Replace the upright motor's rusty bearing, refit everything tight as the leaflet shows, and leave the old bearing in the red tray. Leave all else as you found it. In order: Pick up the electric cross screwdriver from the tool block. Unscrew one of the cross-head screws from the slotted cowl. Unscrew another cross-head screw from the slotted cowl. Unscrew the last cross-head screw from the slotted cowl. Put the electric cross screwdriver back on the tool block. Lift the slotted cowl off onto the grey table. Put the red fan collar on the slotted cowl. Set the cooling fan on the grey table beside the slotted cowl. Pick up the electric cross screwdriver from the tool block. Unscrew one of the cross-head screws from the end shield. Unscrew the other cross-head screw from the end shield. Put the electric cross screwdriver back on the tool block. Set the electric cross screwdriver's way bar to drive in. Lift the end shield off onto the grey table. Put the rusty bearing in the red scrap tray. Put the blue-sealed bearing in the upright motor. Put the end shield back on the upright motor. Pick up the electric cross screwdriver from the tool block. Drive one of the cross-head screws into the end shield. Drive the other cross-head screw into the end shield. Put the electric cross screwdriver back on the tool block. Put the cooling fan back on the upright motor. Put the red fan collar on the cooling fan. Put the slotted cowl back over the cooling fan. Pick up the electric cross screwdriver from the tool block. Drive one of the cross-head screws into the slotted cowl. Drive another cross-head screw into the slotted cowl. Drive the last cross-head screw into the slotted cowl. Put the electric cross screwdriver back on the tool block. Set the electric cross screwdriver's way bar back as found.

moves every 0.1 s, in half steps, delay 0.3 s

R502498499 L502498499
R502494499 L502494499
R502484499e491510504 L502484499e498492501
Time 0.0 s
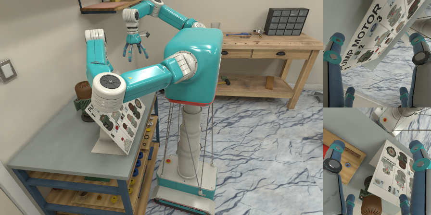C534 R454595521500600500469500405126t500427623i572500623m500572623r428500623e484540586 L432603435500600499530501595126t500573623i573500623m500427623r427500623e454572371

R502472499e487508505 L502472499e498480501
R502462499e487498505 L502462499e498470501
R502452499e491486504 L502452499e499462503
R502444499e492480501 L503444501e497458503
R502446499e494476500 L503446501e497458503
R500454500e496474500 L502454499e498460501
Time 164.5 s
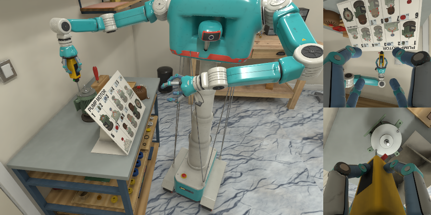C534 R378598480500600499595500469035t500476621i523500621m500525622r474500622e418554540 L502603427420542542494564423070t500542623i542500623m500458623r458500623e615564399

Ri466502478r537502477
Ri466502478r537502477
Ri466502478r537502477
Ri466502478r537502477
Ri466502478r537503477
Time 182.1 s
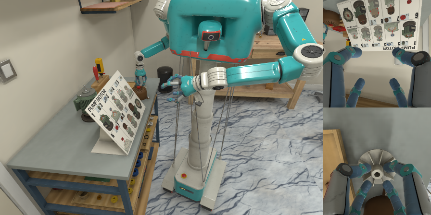C534 R451673579500600500560500420031t500478623i523500623m500523623r477500623e515590599 L502603427420542542494564423070t500542623i542500623m500459623r458500623e615564399

R501498502t500502499i496500498m500496498r504500498
Rt500510495i485500492m500485492r515500492
Rt500511494i484500491m500483491r517500491
Rt500512494i483500491m500482491r518500491
R500496500t500512493i483500490m500482490r518500490
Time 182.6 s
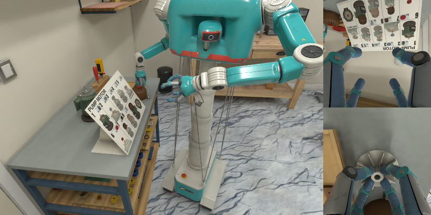C534 R451675579500600500560500420019t500484623i516500623m500517623r484500623e514590599 L502603427420542542494564423070t500542623i542500623m500458623r458500623e615564399

R500484500t500512494i483500491
R501468502t500511494
R500442500i484500491e509482514
R500418500m500483491r517500491e511474519
R497404497e505468526
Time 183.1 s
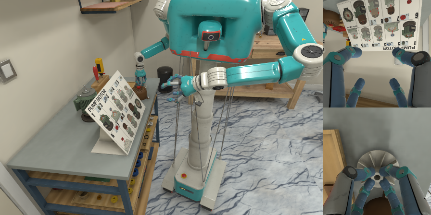C534 R451673579500600500560500420015t500486622i514500621m500515622r485500622e515590599 L502603427420542542494564423070t500542623i542500623m500458623r458500623e615564399

R491398493e493468526
R474400482t500513493i481500489m500480489r519500489e471478524
R455410470t500514492i479500488m500478487r521500487e444492517
R437430457t500515492i478500487m500478486r522500486e419508507
R426444451t500511494i482500490m500481489r519500489e402518496
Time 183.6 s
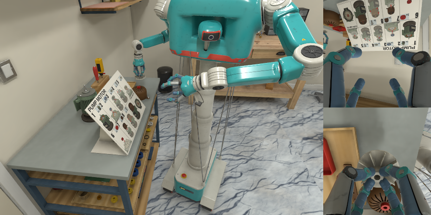C534 R449649578500600500560500420015t500487622i514500622m500515622r486500622e516583605 L502603427420542542494564423070t500542623i542500623m500458623r458500623e615564399

R421452448t500503499i492500496m500492496r508500496
R419454445
R419456445t500494504i505500504m500506504r494500504e389498482
R420456447t500493504i507500504m500507504r493500504e383468490
R420456447497500499500m500507504e383452490
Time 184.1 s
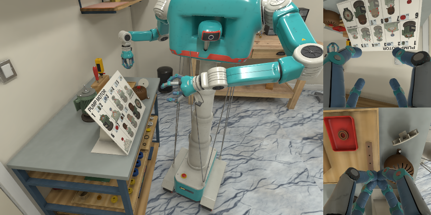C534 R431632566500600500560500420000t500493619i507500619m500507618r493500619e494584606 L502603427420542542494564423070t500542623i542500623m500459623r458500623e615564399

R433462452r496500502e403454487
R467480474e452474492
hold
hold
R501498504
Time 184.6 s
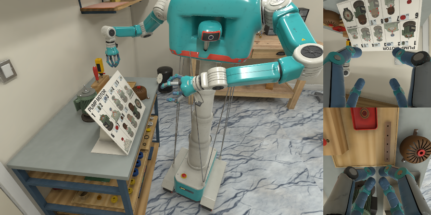C534 R411622552500600500560500420014t500486623i513500623m500513623r486500623e465577603 L502603427420542542494564423070t500542623i542500623m500458623r458500623e615564399

hold
hold
hold
hold
hold
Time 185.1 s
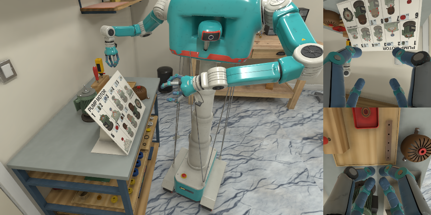C534 R410622552500600499560499420014t500486623i513500623m500514623r486500623e463576603 L502603427420542542494564423070t500542623i542500623m500458623r458500623e615564399

hold
hold
hold
hold
hold
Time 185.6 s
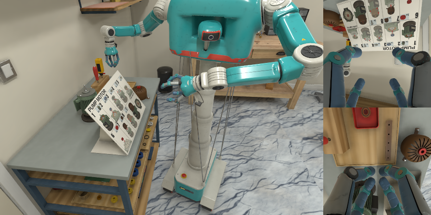C534 R411622552500600499560499420014t500486623i513500623m500514623r486500623e463576603 L502603427420542542494564423070t500542623i542500623m500458623r458500623e615564399

hold
hold
hold
hold
hold
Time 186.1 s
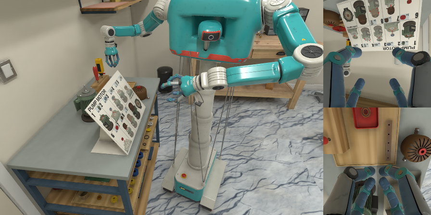C534 R411622552500600499560499420014t500486623i513500623m500514623r486500623e463576603 L502603427420542542494564423070t500542623i542500623m500458623r458500623e615564399

hold
hold
hold
hold
hold
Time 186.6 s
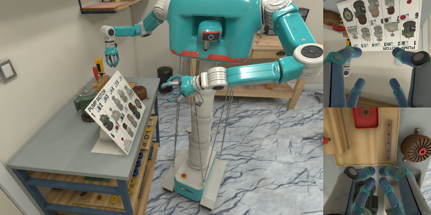C534 R411622552500600499560499420014t500486623i513500623m500514623r486500623e463576603 L502603427420542542494564423070t500542623i542500623m500458623r458500623e615564399

L498498501499506496500t500504500i504500500m500496500r496500500
L497498499495512491500t500512500i512500500m500487500r488500500
L493496498490522485500t500519500i520500500m500480500r481500500
L490496497485534478500
L489496498479542474500
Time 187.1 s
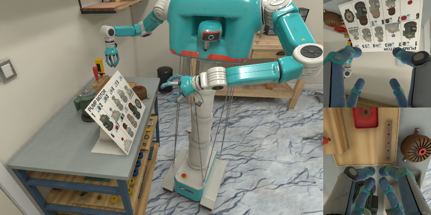C534 R411622552500600499560499420014t500486623i513500623m500514623r486500623e463576603 L502603427422544544493563423073t500544623i543500623m500457623r457500623e614564399

L486496497475544473500i504500499
L486496497471546474500
L487496499470546477500
L487496500469546480500
L489496500468544482500
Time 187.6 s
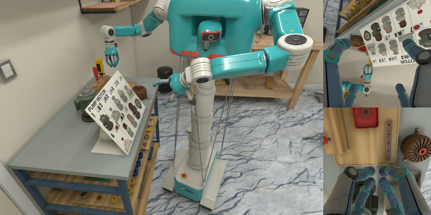C534 R411622552500600499560499420014t500486623i513500623m500514623r486500623e463576603 L499603426451567556477552418109t500561624i562500623m500439623r439500624e599556399

L489496500465546485500
L487498500463546488500
L488498502462546491500
L490496502464546494500
L492496501467542497500
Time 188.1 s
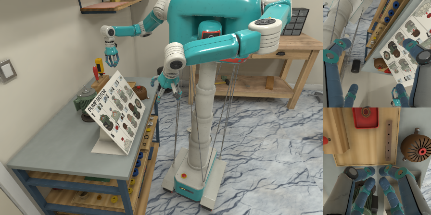C534 R411622552500600499560499420014t500486623i513500623m500514623r486500623e463576603 L497603426487588546448533421109t500561623i562500623m500438623r439500623e576544406

L492498501468538501500
L494498500477528502500
L496496501485516501500
L498498501494508500500
hold
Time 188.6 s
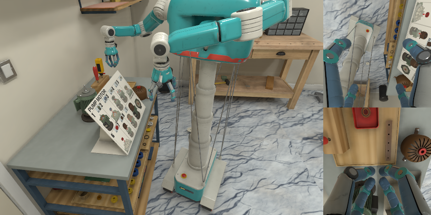C534 R411622552500600499560499420014t500486623i513500623m500514623r486500623e463576603 L494604425502598518421512440109t500561623i562500623m500438623r439500623e564536415

hold
hold
R497486493498498501500 L515502499500496500500
R496472482494496502500 L529508493500492500500
R493452464490494502500e473470502 L554516484498490501500
R491436448485492501500e460464496 L578524479498486501500
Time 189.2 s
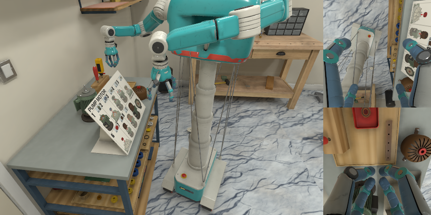C534 R411622552500600499560499420014t500486623i513500623m500514623r486500623e463576603 L494604425503599514418510444109t500561623i562500623m500438623r439500623e563535416

R494428434481486501500 L592530476500484500500
R498430422477482500500 L599532474500484500500
R506440412472478500500 L601532473498482501500
R514450407468476499500 L600532475498482501500
R522460404465474498500 L602534475500482500500
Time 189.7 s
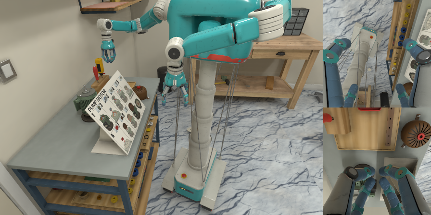C534 R408609541499599488566492425014t500486623i514500623m500514623r486500623e456570601 L510609421501599513425509435109t500561623i562500623m500438623r439500623e578535405

R526468403464474496500 L601532473499482498500
R532472403466474494500 L601532473497484499500
R536474403465472492500 L602532475497484499500
R544476407464472490500e486540445 L600534475500482500500
R549478409465472487500t500496500i505500500m500505500r495500500e491542441 L602534477500482500500
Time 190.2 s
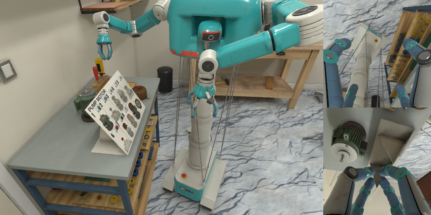C534 R412596514506592461580472447014t500486623i514500623m500514623r486500623e447574591 L537619413499599511437508423109t500561623i562500623m500438623r439500623e603535395

R556480411467472487500t500488500i512500500m500512500r488500500e493540441 L602534481497482499500
R561482413469472486500 L601536486497482499500
R566484420468474484500 L602536494499482498500
R572486424470474483500 L603538502497480499500
R577488426472474483500 L603540513497480499500e575506523
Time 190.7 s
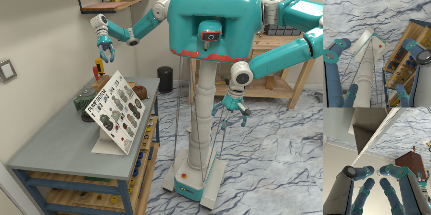C534 R425590488528573438586452482022t500482623i517500623m500517623r483500623e443584576 L565629406497600509450506413109t500561623i562500623m500438623r439500623e627537394

R580488427473474480500 L599538520497480499500t500498500i497500500m500503500r502500500e567508526
R578488428475474479500 L595538531499480498500t500495500i493500501m500507501r506500501e566510529
R580490427477474479500 L594540540499480498500t500498500i497500500m500503500r502500500e563514532
R581488427476474477500 L592540547498482501500t500495500i492500501m500507501r507500501
R580488429478476476500 L586540553498482501500t500501500i501500500m500499500r499500500
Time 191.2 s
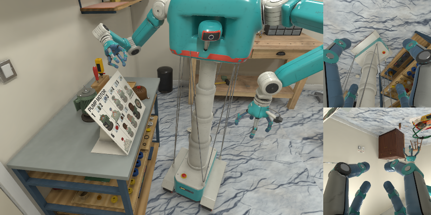C534 R446586466555549432577438518038t500474623i525500623m500526623r474500623e445595559 L592640407497600506467504406109t500561623i561500623m500439623r439500623e648539400

R580490429480476475500 L581540563499482498500r498500500
R578490428482476475500 L579538569499482498500m500497499r497500499
R571490433483476477500 L575538570499482498500e544522539
R564492442486480480500 L574538573497482499500e541524540
R547494459492486484500 L571536576497482499500e543526546
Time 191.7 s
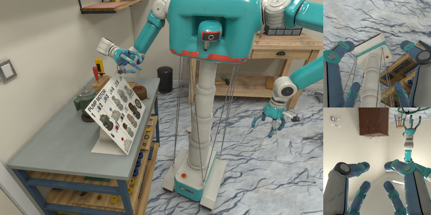C534 R468583446578520441554431548038t500474623i525500623m500526623r474500623e452603538 L617651420497600504485504401101t500558624i557500624m500443624r443500624e666544410

R528494477495492491500 L569534575500482500500e542526550
R512496493 L557528560500486500500e541522553
R504498499499500498500 L542522544499490498500e545524564
L536520538499492498500e548526576
L536518540500490500500e546522583
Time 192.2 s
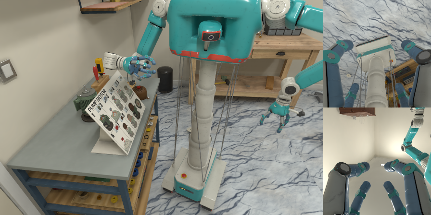C534 R483581432589500454533429563038t500474623i525500623m500526623r474500623e460606521 L636662440497600502502502400103t500559623i558500623m500442623r442500623e678550422

L539518541498490501500e544518590
L539520541497490499500e542516595
R499498503 L541520542499490498500e535516598
L545522547499488498500e529514607
L556528558497486499500e525514623
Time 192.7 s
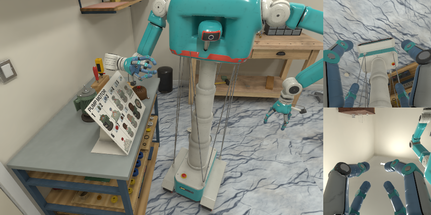C534 R483581432589499454532429563038t500474623i525500623m500526623r474500623e460606521 L647668450498600502511502401104t500559623i558500623m500442623r441500623e690556442

L563532566497484499500e516512629
L566532567499484498500e506510618
L559528559499486498500e497508595
L541520542497490499500e495506566
L524510523497494499500e495506543
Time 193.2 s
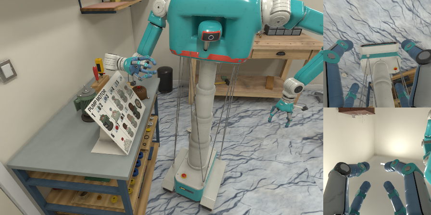C534 R483581432589500454532429563038t500474623i525500623m500526623r474500623e460606521 L661675464499600501523501403104t500559623i558500623m500442623r441500623e697560472

L509504512e496504523
Le498502507
hold
hold
hold
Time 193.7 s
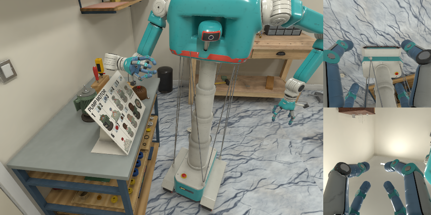C534 R483581432589500454533429563038t500474623i525500623m500526623r474500623e460606521 L671680474500600500531500405104t500559623i558500623m500442623r441500623e697561489

hold
L499498498
hold
hold
hold
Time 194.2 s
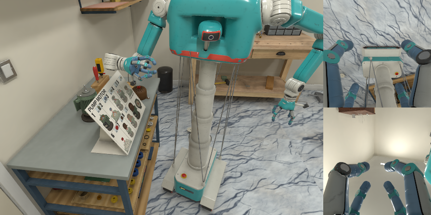C534 R483581432589500454533429563038t500474623i525500623m500526623r474500623e460606521 L671680474500600500531500405104t500559623i558500623m500442623r441500623e697561489

B496500502
B486500507
B474500514
B463500519
L503500507 B454500525
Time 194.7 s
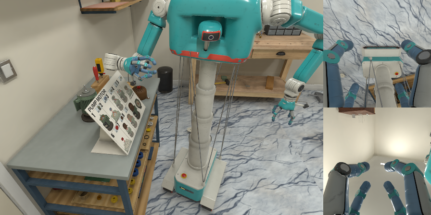C534 R483581432589500454532429563038t500474623i525500623m500526623r474500623e460606522 L671680474500600500531500405104t500559623i558500623m500442623r441500623e697561489

R503496503 L501500504 B446500531
L500498500 B439500536
B436500539
B436501540
B439501541
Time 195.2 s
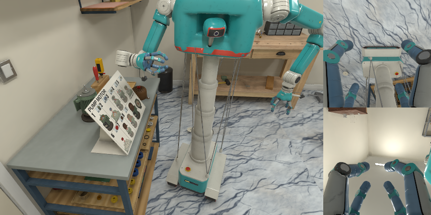C534 R498581447592500460528429565038t500474623i525500623m500526623r474500623e469606534 L682681503500600500538500407104t500559623i558500623m500442623r441500623e707561519

R500500494 B443500543
B451500538
B459500533
B470499527
R499500496 B483499519
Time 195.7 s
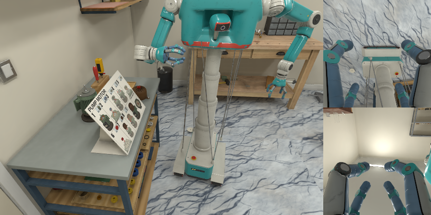C534 R520581471596500471520429568038t500474623i525500623m500526623r474500623e481606554 L696681547500600499548500412104t500559623i558500623m500442623r441500623e719561566

B494499511
B499498509
R495500493 L498498494 B500498512
B500498518
B501498524
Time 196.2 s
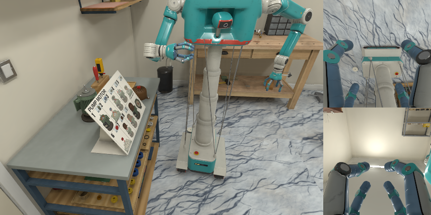C534 R531581480597500477516430569038t500474623i525500623m500526623r474500623e486606560 L701681568500600499554499416104t500559623i558500623m500442623r441500623e722561588

R502496506 B501499531
B500499538
L499498498 B500499544
R501498502 B500499549
R501498502 B500500555
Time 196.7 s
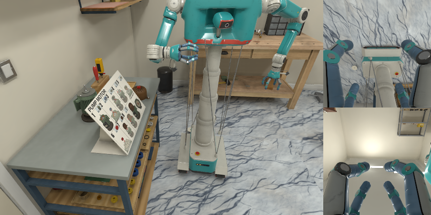C534 R537581477599500484511430570038t500474623i525500623m500526623r474500623e487606553 L701681576500600499559500420104t500559623i558500623m500442623r441500623e721561598

L501498502 B500501560
B500501565
B499502571
R499498503500498500500 B500503576
B500504577
